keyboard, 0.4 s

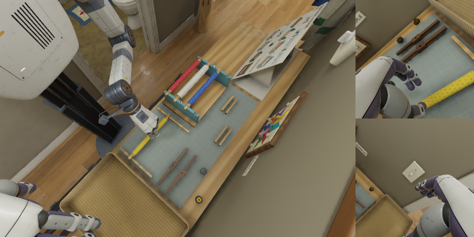R -179 283 -27, 0 100 0, 90 0 -44, 96, tips 15 -12 123, 21 106 124, 4 106 125, -13 107 122, -28 104 102. L -136 711 223, 0 100 0, -77 0 64, 29, tips 15 -25 124, 24 -69 125, 6 -68 125, -10 -40 66, -21 -39 60. Base. Camera 802, -2 93 37, 100 2 0

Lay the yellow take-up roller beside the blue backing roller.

L> a2 f16 s2 x1
